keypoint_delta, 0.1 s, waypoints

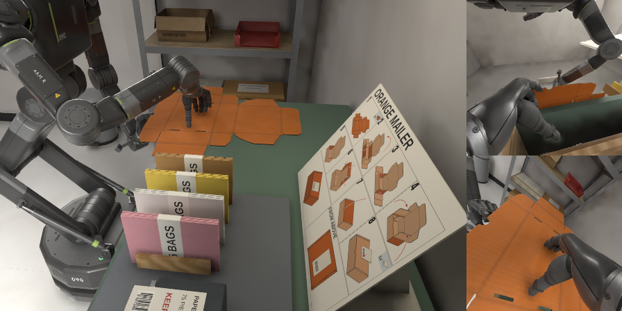R -130 534 1018, 1 100 2, 19 -2 98, 94, tips 15 -8 124, 21 101 125, 4 101 125, -12 102 122, -28 101 104. L -287 624 1091, 71 -19 -68, 15 98 -12, 67, tips 15 9 124, 16 -102 125, 6 -44 75, -10 -40 66, -22 -39 59. Base. Camera 1370, 0 56 83, 100 -1 0

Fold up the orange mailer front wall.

R500510500497498492499502501t500501500i500501500m500501500r500501500l500500499 L511497497501505499500496500t500499500i500500500m500500500r500500500l500500500 B500500500
